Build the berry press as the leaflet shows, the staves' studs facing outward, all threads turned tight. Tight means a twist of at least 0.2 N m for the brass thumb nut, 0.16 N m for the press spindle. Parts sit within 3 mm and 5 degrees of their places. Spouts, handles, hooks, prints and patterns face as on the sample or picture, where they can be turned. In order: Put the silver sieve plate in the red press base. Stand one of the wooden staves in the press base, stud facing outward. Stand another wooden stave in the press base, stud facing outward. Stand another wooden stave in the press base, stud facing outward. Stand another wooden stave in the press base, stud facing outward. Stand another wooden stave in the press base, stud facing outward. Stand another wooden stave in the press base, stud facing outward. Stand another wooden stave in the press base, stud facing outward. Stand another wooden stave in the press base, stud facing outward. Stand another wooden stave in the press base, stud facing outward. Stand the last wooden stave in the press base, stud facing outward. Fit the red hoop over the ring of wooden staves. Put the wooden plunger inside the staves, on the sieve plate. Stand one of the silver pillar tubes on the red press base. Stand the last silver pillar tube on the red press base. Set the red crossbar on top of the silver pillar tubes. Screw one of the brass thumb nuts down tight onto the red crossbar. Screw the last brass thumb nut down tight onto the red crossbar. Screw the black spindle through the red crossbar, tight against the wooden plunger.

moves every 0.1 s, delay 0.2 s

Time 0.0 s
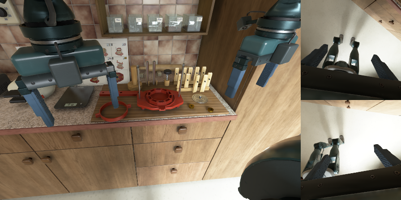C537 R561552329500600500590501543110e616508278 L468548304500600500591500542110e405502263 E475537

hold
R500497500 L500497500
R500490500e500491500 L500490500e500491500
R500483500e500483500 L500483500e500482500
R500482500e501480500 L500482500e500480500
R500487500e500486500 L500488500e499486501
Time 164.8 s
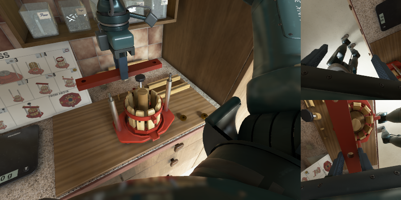C545 R484561339498600505547506412035e564508337 L406546239500600500522500598110e381520174 E462545

R511506500
hold
hold
hold
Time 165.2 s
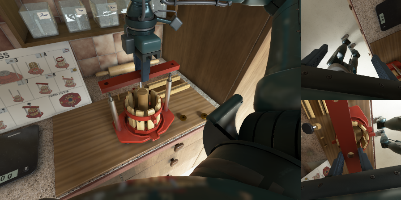C545 R494564339498600506548506413035e571511336 L406546239500600500522500598110e381520174 E462545

R500503500
R500508500
R500510500
R500507500
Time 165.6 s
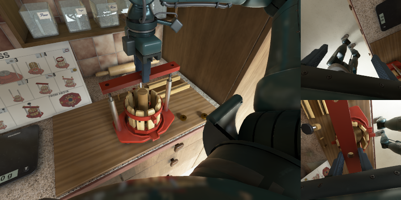C545 R494566339498600506548506413035e571512337 L406546239500600500522500598110e381520174 E462545

R500506499
R500505499
hold
R501499499
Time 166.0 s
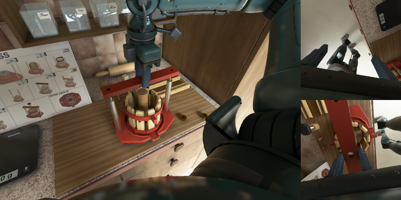C545 R493570340498600506548507412035e571513337 L406546239500600500522500598110e381520174 E462545

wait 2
R501500499
R501503499
R501506499499500500500
R501507498
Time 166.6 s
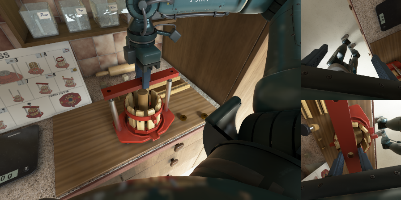C545 R494571340498600506548507412035e571514338 L406546239500600500522500598110e381520174 E462545

R501504498
hold
hold
R501498498
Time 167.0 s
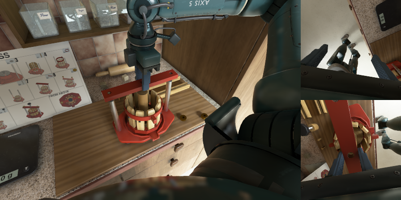C545 R493572340497600506548507412035e571515338 L406546239500600500522500598110e381520174 E462545

R500494498
hold
R500497498
R500503498
R501506498
